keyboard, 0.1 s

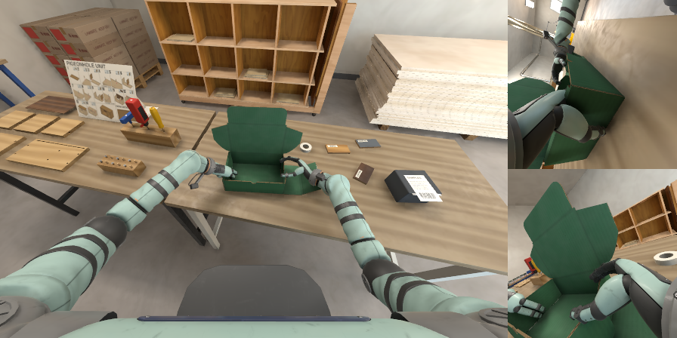R 117 533 433, -96 27 4, 1 -9 100, 58, tips 15 5 105, 18 75 105, 7 77 105. L -110 592 434, 6 92 39, -100 6 2, 11, tips 13 -27 105, 17 -50 104, 4 -52 104. Base. Head 0 49. Camera 609, 0 78 63, 100 0 0

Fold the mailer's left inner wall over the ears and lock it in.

L> x11
